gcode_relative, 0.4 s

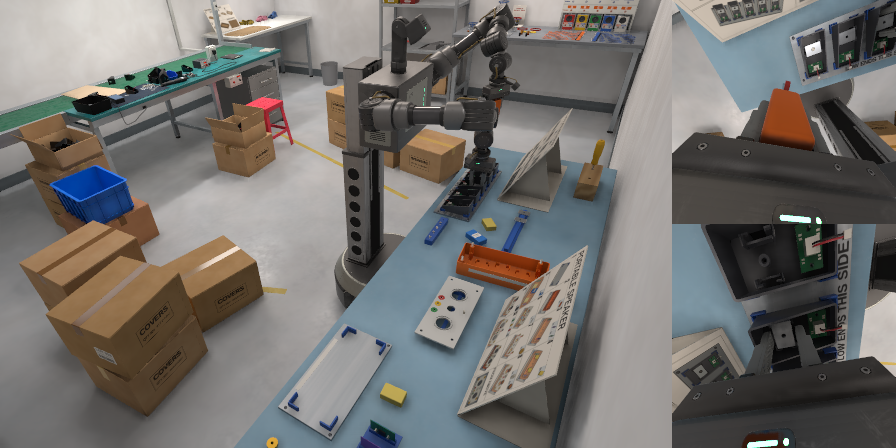R 427 -33 40, 0 0 -100, -100 3 0, 32. L 390 236 245, 0 0 -100, -55 -83 0, 42. Base. Camera 765 -1593 931, -46 68 -57, 85 52 -6

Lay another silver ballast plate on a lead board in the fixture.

T1 G91 G1 X8.3 Y-5.7 Z49.2 A0.0 B0.0 C3.4 S39.8
T2 G91 G1 X0.0 Y0.0 Z0.0 A0.0 B0.0 C0.0 S31.8
